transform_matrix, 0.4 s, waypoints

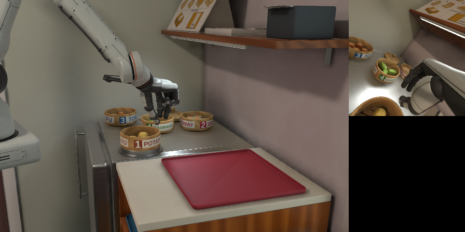R 598 -154 105, 28 13 -95, 87 39 31, 23, tips 21 44 176, 34 88 178, 9 88 178, -14 57 94, -31 56 84. Base. Camera -117 -1175 440, 59 77 -26, 79 -61 0
matrix: -0.408 0.869 0.279 0.598 0.913 0.387 0.131 -0.154 0.006 0.308 -0.951 0.105; gripper: 0.023; thumb: 0.021 0.044 0.176; index: 0.034 0.088 0.178; middle: 0.009 0.088 0.178; ring: -0.014 0.057 0.094; little: -0.031 0.056 0.084
base: 0.000 0.000 0.000

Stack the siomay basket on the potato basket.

matrix: -0.188 0.917 0.352 0.752 0.982 0.175 0.067 -0.098 0.000 0.358 -0.934 0.094; little: -0.030 0.056 0.084
